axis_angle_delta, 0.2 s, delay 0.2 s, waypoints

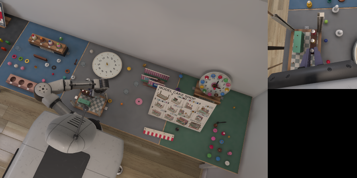R 531 167 91, -12 46 -88, 97 26 0, 13. Base. Camera 101 -257 1643, 34 9 -94, 34 -94 3

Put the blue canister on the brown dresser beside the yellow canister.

gripper: 2.5
base: 0.0 0.0 0.0
